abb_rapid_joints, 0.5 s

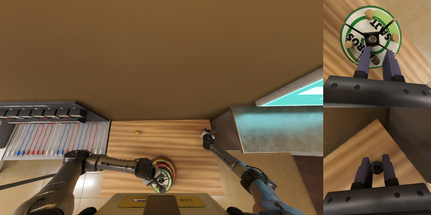R joints 2 36 -51 68 -35 -39 -69, 367 -396 923, 63 -31 -71, -44 -90 0, 23. L joints 21 32 -96 128 41 -74 130, 59 33 1145, -41 -29 -87, -58 81 0, 27. Torso joints 755. Base. Head 0 69. Camera 216 0 1878, 36 0 -93, 0 -100 0
T_ROB_R: MoveAbsJ [1.6,35.8,-50.9,67.6,-35.4,-39.2,-68.6], vmax, fine, tool0;
T_ROB_R: g_MoveTo 22.8;
T_ROB_L: MoveAbsJ [21.1,32.3,-95.7,128.3,40.8,-74.3,129.5], vmax, fine, tool0;
T_ROB_L: g_MoveTo 26.6;
Set_torso [754.8];
Set_base [0.0,0.0,0.0];
Set_head [-0.1,68.8];

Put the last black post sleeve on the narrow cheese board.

T_ROB_R: MoveAbsJ [-3.5,46.9,-51.1,97.9,-24.9,-56.2,-79.1], vmax, fine, tool0;
T_ROB_R: g_MoveTo 0.1;
T_ROB_L: MoveAbsJ [29.8,38.0,-95.9,125.8,46.2,-75.0,116.9], vmax, fine, tool0;
T_ROB_L: g_MoveTo 61.7;
Set_base [0.0,-0.1,0.0];
Set_head [-0.2,68.8];
